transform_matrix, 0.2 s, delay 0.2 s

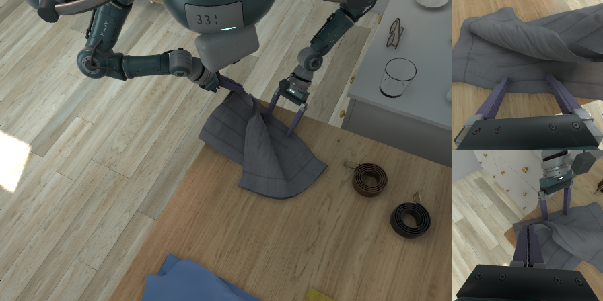R 65 25 870, -22 61 -76, 94 34 0, 3. L 136 146 767, 49 -38 -78, -62 -79 0, 80. Camera 749 123 1744, -47 -12 -88, -6 99 -11
right matrix: -0.259 0.940 -0.223 0.065 0.717 0.342 0.607 0.025 0.647 -0.003 -0.762 0.870; gripper: 0.003
left matrix: 0.612 -0.618 0.494 0.136 -0.484 -0.786 -0.385 0.146 0.626 -0.004 -0.780 0.767; gripper: 0.080

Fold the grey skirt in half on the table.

right matrix: -0.258 0.940 -0.225 0.064 0.717 0.342 0.607 0.025 0.648 -0.004 -0.762 0.873; gripper: 0.000
left matrix: 0.601 -0.641 0.478 0.125 -0.507 -0.768 -0.392 0.143 0.618 -0.007 -0.786 0.765
